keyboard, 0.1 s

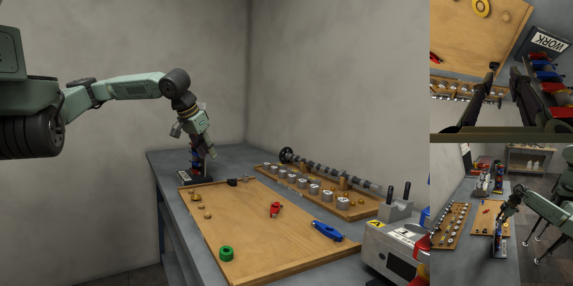R -21 184 732, 37 87 32, -65 0 76, 33. Base. Camera 327, 0 21 98, 100 0 0

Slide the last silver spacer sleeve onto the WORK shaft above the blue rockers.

> d25 f9 w12 q1
